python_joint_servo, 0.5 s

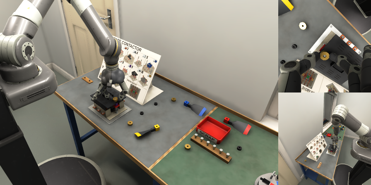R joints -37 57 -61 134 67 56 129, 411 -121 120, 0 0 -100, -65 76 0, 23, tips 0 -24 176, 30 108 171, 0 23 178, -30 94 176. Torso joints 825. Base. Camera -90 -890 831, 52 60 -60, 75 -66 -1
arm.servo_j([-0.637, 1.000, -1.071, 2.340, 1.163, 0.986, 2.245])
arm.gripper.move(0.023)
arm.move_thumb(0.000, -0.024, 0.176)
arm.move_index(0.030, 0.108, 0.171)
arm.move_middle(0.000, 0.023, 0.178)
arm.move_ring(-0.030, 0.094, 0.176)
torso.move(0.825)
base.move(0.000, 0.000, 0.000)

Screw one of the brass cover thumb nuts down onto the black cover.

arm.servo_j([-0.555, 0.847, -0.976, 2.346, 1.074, 0.819, 1.513])
arm.gripper.move(0.031)
arm.move_thumb(0.000, -0.028, 0.176)
arm.move_index(0.030, 0.114, 0.166)
arm.move_middle(0.000, 0.026, 0.178)
arm.move_ring(-0.030, 0.116, 0.163)
